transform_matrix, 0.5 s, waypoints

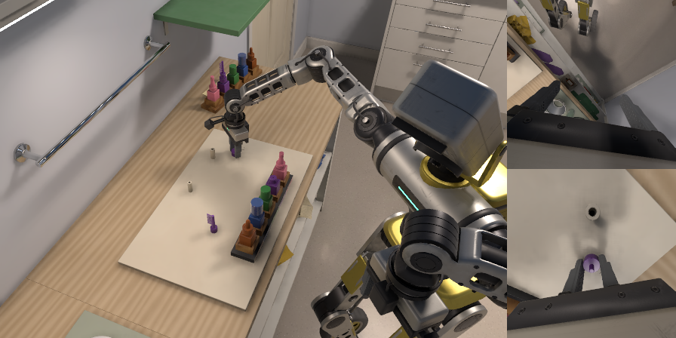R 296 -602 828, 0 0 -100, 11 -99 0, 28. L 329 234 1204, 0 0 -100, 0 100 0, 110. Base. Camera 640 445 1837, -26 -66 -70, -94 35 1
right matrix: 0.994 0.112 0.001 0.296 0.112 -0.994 0.000 -0.602 0.001 0.000 -1.000 0.828; gripper: 0.028
left matrix: -1.000 0.000 0.000 0.329 0.000 1.000 -0.001 0.234 0.000 -0.001 -1.000 1.204; gripper: 0.110
base: 0.000 0.000 0.000

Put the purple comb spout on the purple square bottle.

right matrix: 0.925 0.379 -0.001 0.293 0.379 -0.925 0.000 -0.587 -0.001 -0.001 -1.000 0.857; gripper: 0.017
